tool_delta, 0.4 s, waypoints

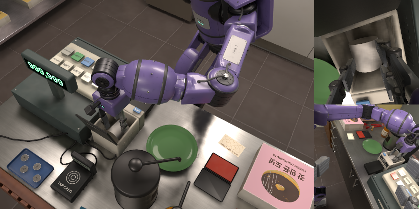R -15 548 960, 33 49 -81, -91 -8 -42, 128. L -96 843 514, 8 99 -6, -79 10 61, 45. Camera 934, 4 81 58, 100 -5 0

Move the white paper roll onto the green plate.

R500500500500500500501 L500504508493499494500
